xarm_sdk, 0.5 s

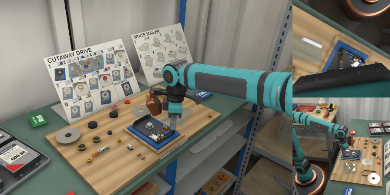R 527 -138 68, 0 0 -100, -52 86 0, 11. Base. Camera 170 556 647, 50 -71 -51, -81 -58 1
arm.set_servo_cartesian([527.1, -137.6, 67.9, 179.8, 0.1, -148.8])
arm.set_gripper_position(83)
base.move(0.0, 0.0, 0.0)

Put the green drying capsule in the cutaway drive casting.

arm.set_servo_cartesian([526.6, -138.1, 57.8, 179.8, 0.1, -148.8])
arm.set_gripper_position(57)
base.move(0.0, -0.1, 0.0)
